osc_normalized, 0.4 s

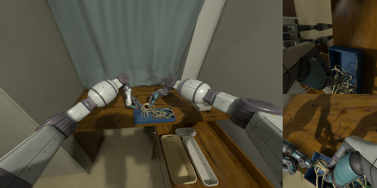R 758 -69 217, -68 52 -52, 72 37 -58, 0, tips 22 46 154, 27 64 155, 9 56 79. L 740 12 226, 9 -79 -61, 83 -28 48, 0, tips 20 -51 154, 25 -64 155, 9 -56 79. Base. Head 0 36. Camera 173 0 751, 81 0 -58, 0 -100 0

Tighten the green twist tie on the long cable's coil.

[0.000, 0.000, 0.000, 0.000, 0.000, 0.000, 1.00, 0.000, 0.000, 0.000, 0.000, 0.000, 0.000, 0.000, 0.000, 0.000, 0.009, -0.003, 0.008, -0.058, 0.561, 0.436, 1.00, 0.000, 0.000, 0.000, 0.000, 0.000, 0.000, 0.000, 0.000, 0.000, 0.000, 0.000, 0.000, 0.000, 0.000]
